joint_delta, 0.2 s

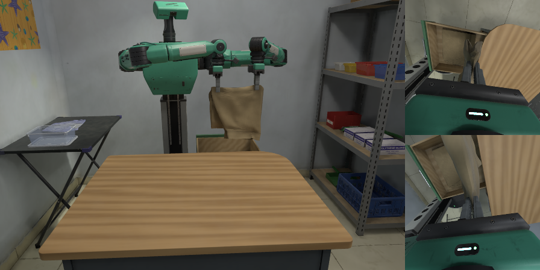R joints 96 -16 -84 84 -85 95 -161, 397 250 1114, 0 0 -100, 99 -14 0, 7. L joints 90 88 -75 125 98 -102 -54, 405 447 1120, 1 0 -100, 100 -3 1, 7. Torso joints 686. Base. Camera 1797 79 1347, -95 6 -32, 7 100 -2

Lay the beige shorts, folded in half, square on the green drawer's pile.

R500510501507502501507499 L498486501496499500499499 B500500507
